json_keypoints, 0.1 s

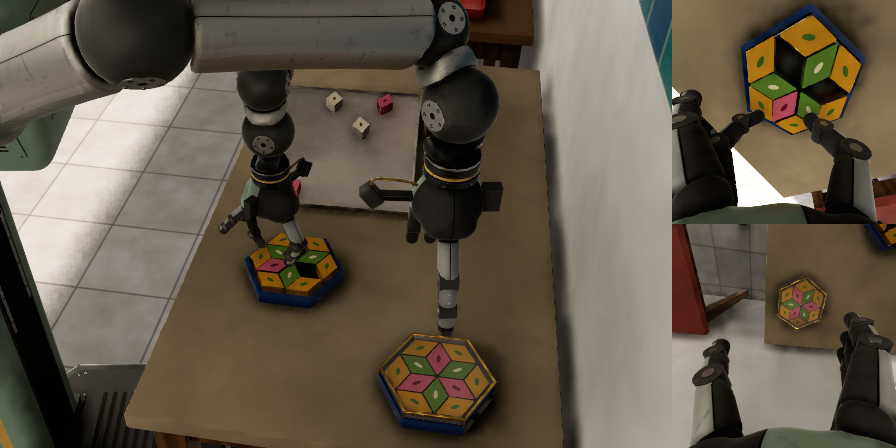R 630 -342 1091, 0 0 -100, 0 100 0, 126, tips 0 -75 145, 23 74 147, 0 74 147, -23 74 147. L 417 -49 867, -1 1 -100, 75 -66 -2, 45, tips 0 32 145, 23 -92 137, 0 -31 147, -23 -94 136. Base. Camera 489 -1002 1741, 2 76 -65, 100 -3 0
{"right": {"points": [630.6, -341.8, 1211.2, 630.3, -414.8, 1091.2, 630.3, -268.7, 1091.2], "thumb": [0.0, -75.3, 145.1], "index": [23.0, 73.6, 146.7], "middle": [0.0, 73.6, 146.7], "ring": [-23.0, 73.6, 146.7]}, "left": {"points": [418.1, -50.3, 987.2, 441.2, -70.5, 866.7, 392.1, -27.5, 867.8], "thumb": [0.0, 32.4, 145.0], "index": [23.0, -92.0, 137.2], "middle": [0.0, -30.6, 146.5], "ring": [-23.0, -94.0, 136.3]}, "base": [0.0, 0.0, 0.000]}

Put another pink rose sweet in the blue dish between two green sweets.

{"right": {"points": [630.3, -341.9, 1211.5, 630.0, -414.9, 1091.4, 630.1, -268.8, 1091.5]}, "left": {"points": [425.9, -32.2, 998.5, 450.5, -54.0, 877.9, 398.2, -7.4, 879.1], "thumb": [0.0, 34.9, 145.0], "index": [23.0, -100.7, 130.1], "middle": [0.0, -33.5, 146.7], "ring": [-23.0, -101.7, 129.9]}, "base": [-0.1, 0.0, 0.000]}
